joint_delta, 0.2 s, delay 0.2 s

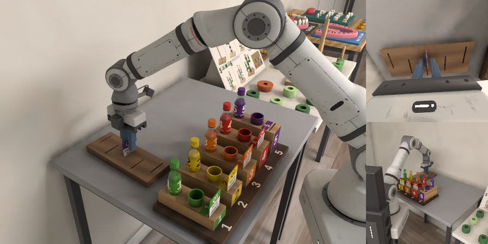R joints 14 44 80 0 56 -70, 673 -156 835, 0 0 -100, -82 57 0, 18. Torso joints 399. Base. Camera 471 610 1417, 5 -84 -54, -100 -6 1

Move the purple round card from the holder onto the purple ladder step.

R500500499500500500482
